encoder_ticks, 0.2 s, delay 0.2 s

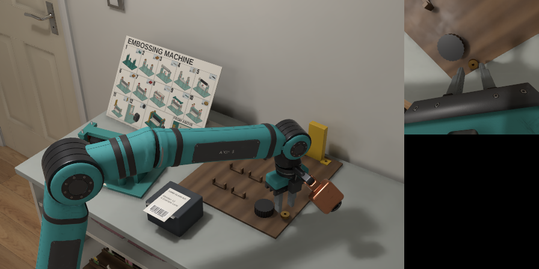R joints 52 10 92 0 78 80, 494 -543 56, 0 1 -100, 74 -67 -1, 33. Base. Camera -660 -690 1117, 77 26 -58, 29 -96 -3
2634,2162,3100,2051,2934,2964,33,0,0,2048

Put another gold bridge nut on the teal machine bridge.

2635,2166,3109,2048,2918,2954,33,0,0,2048
